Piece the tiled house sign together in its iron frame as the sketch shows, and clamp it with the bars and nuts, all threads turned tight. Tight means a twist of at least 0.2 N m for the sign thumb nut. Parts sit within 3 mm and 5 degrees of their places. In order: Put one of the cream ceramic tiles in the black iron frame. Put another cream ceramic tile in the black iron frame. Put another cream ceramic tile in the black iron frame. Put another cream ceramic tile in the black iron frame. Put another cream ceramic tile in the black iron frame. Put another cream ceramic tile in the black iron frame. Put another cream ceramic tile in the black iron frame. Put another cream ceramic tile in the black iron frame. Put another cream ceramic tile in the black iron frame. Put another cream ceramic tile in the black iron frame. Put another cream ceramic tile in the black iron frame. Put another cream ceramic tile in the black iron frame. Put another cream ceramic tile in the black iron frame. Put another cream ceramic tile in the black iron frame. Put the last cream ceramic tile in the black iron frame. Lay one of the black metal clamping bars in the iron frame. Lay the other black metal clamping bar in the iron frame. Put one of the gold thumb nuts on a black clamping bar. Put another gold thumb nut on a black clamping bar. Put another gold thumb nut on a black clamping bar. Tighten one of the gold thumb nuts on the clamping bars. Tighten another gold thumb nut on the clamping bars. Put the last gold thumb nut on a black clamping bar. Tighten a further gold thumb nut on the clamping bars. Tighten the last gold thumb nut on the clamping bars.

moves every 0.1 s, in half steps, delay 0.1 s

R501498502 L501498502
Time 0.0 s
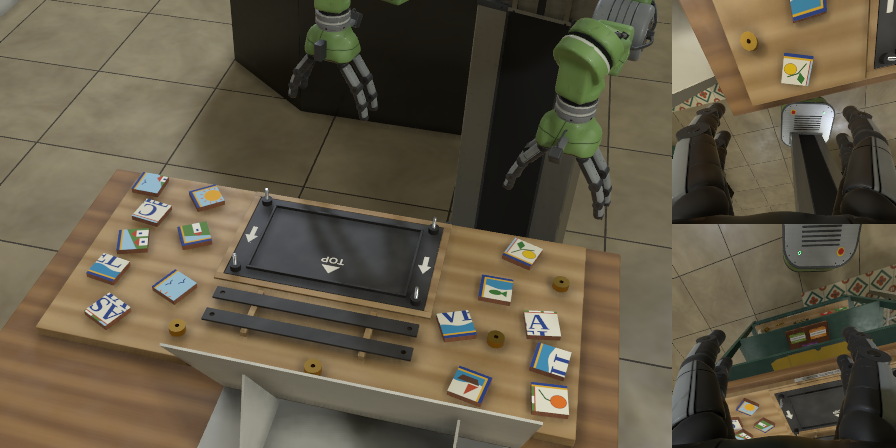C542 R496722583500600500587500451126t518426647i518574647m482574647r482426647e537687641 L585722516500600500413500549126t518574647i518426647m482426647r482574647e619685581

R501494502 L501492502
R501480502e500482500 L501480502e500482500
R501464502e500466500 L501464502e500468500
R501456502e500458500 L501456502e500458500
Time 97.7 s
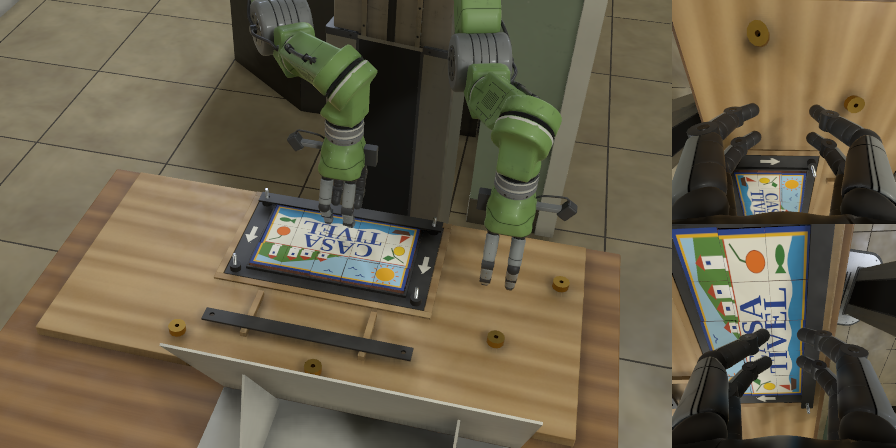C542 R499733514500600500525500597030t518476647i518523646m482523647r482477647e474686583 L560733486500600500475500403055t519536647i518464647m482464647r482536647e556690561

R466484392
R466496392
R465510390
R466520392
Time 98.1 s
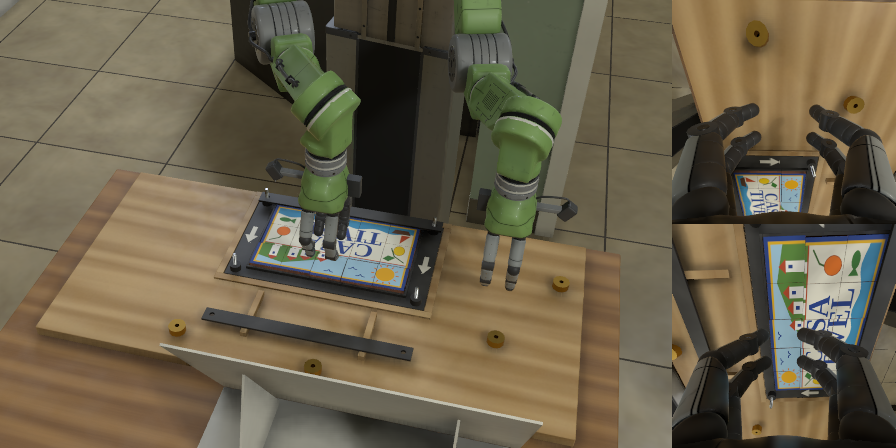C542 R492731491500600501525499597031t518476647i518523646m482523647r482477647e475678562 L560733486500600500475500403055t519536647i518464647m482464647r482536647e556690561

R471524406
R477522421
R483516448
R489510471
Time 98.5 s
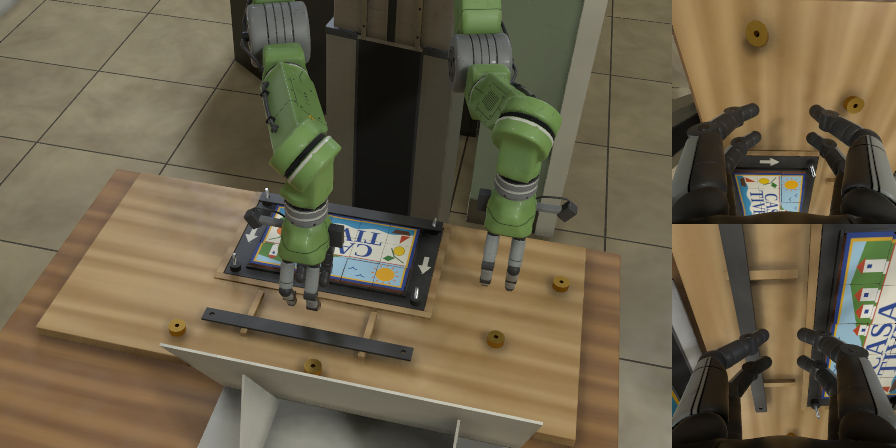C542 R486736471500600501525499597031t518476647i518523646m482523647r482477647e474667546 L560733486500600500475500403055t519536647i518464647m482464647r482536647e556690561

R496506491
hold
hold
hold
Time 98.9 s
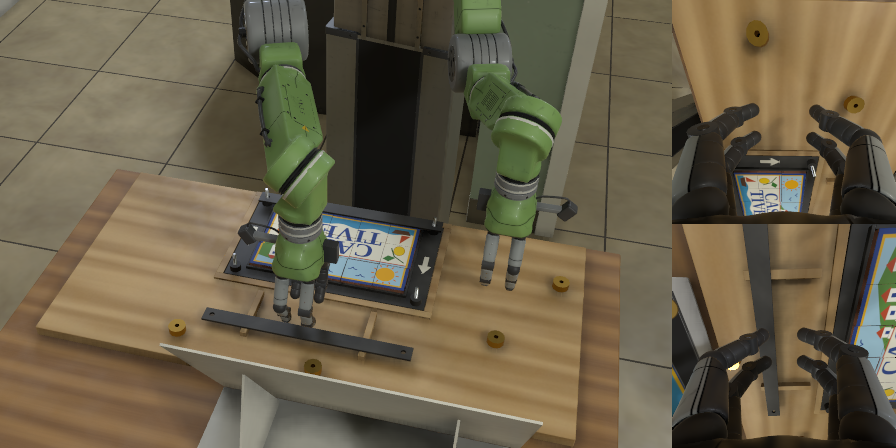C542 R485737469500600500525500597031t518476647i518523646m482523647r482477647e474666545 L560733486500600500475500403055t519536647i518464647m482464647r482536647e556690561

R498498501500500500500
hold
R493498505 L495498503 B500501501
R484500509 L485498503 B500504502
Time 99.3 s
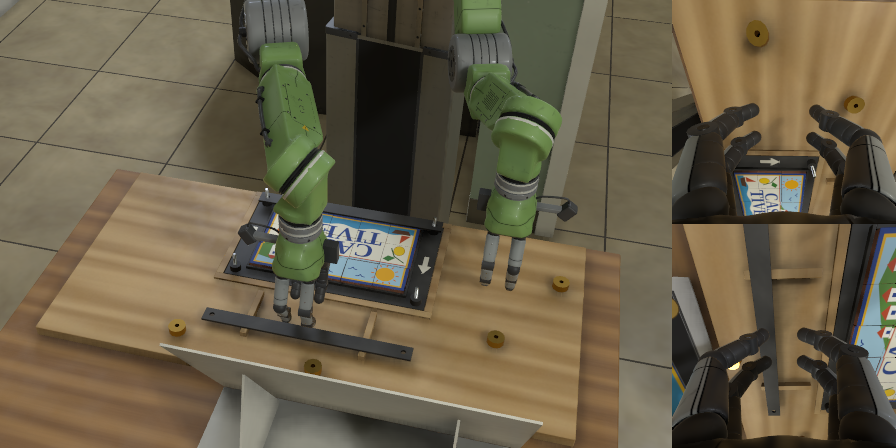C542 R485737468500600500525500597031t518476647i518523646m482523647r482477647e474666545 L560733486500600500475500403055t519536647i518464647m482464647r482536647e556690561

R474498511500502500500 L473498504500502500500 B499507505
R466496511500504500500 L468498503500504500500 B498510507
R463498514 L466500504500504500500 B498512509
R463498514500504500500 L466500504 B498512508
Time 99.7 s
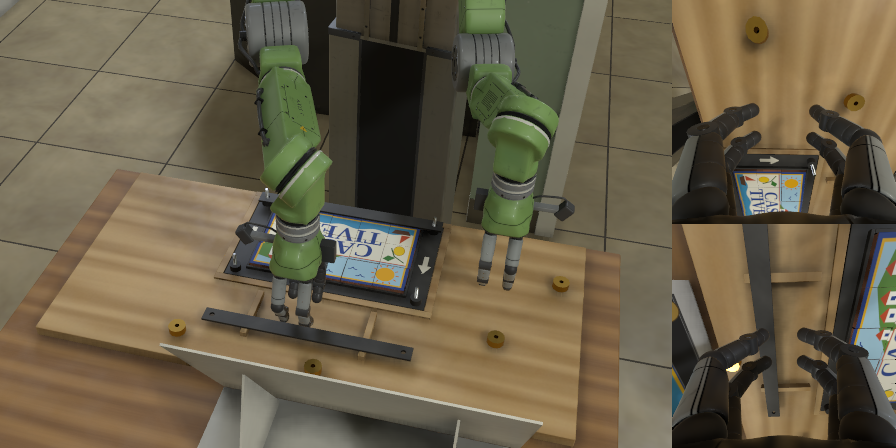C542 R484737469500600500525500597031t518476647i518523646m482523647r482477647e476669546 L560733486500600500475500403055t519536647i518464647m482464647r482536647e560690561

R469500512 L469500505500502500500 B499511507
R474500508 L476498504498502501500 B499508505
R485498506 L485498503
hold
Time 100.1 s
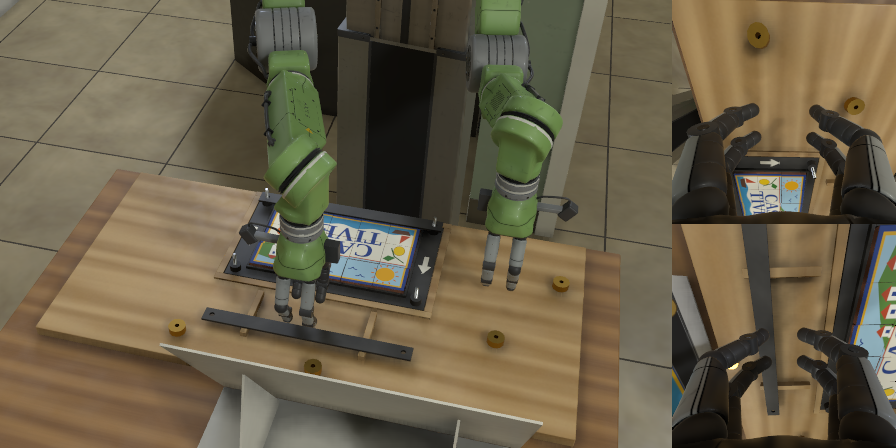C542 R486738468500600500525500597031t518476647i518523646m482523647r482477647e477671546 L561734486500600500475500403055t519536647i518464647m482464647r482536647e563691562

L495496503
hold
hold
hold
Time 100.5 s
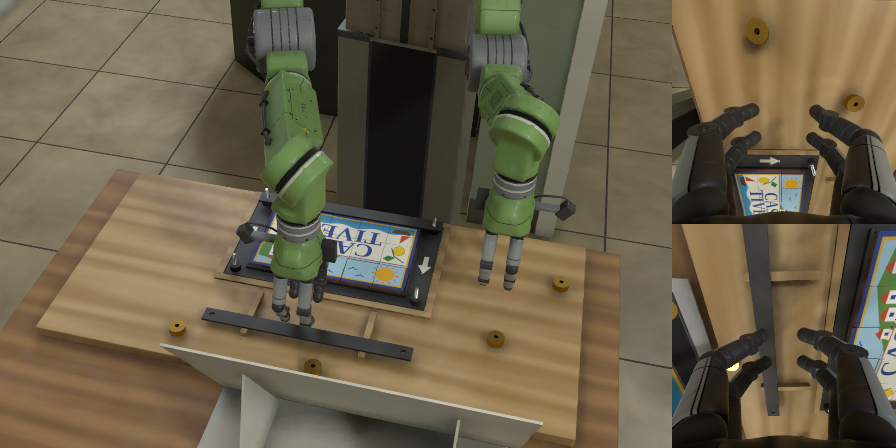C542 R484737469500600500525500597031t518476647i518523646m482523647r482477647e477671546 L560733486500600500475500403055t519536647i518464647m482464647r482536647e563691562

hold
L500498503
hold
hold
